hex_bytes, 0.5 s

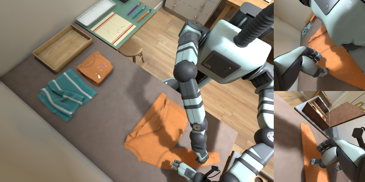R 378 776 -48, 1 100 -2, 57 -2 -82, 36, tips 12 15 105, 18 64 105, 3 63 106, -11 64 103. L 275 778 -109, -4 100 2, 84 4 -55, 36, tips 13 -15 104, 17 -64 105, 3 -64 105, -11 -65 102. Base. Camera 1616, 6 93 37, 100 -7 0

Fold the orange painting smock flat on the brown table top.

7F88398777F37FC7D38DF8008008008008008008008008008008008007FD7F985F8008008008A7800800800800800800800800800800800800800800800
